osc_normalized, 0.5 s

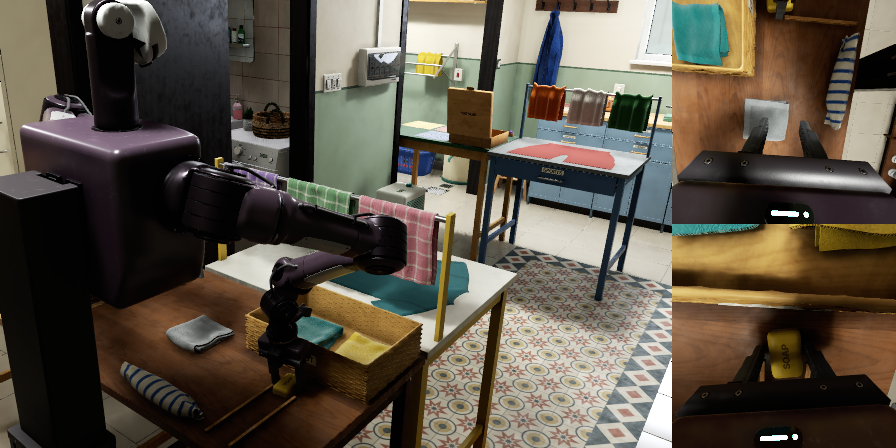R 365 -104 20, 14 0 -99, 17 -99 2, 58. L 327 179 212, 0 -19 -98, -100 -1 0, 44. Base. Camera -510 -892 839, 75 57 -34, 61 -79 3

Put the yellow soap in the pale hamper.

[-0.005, 0.000, 0.003, -0.002, 0.003, -0.001, 0.06, 0.000, 0.000, 0.000, 0.000, 0.000, 0.000, 0.20, 0.000, 0.000, 0.000]
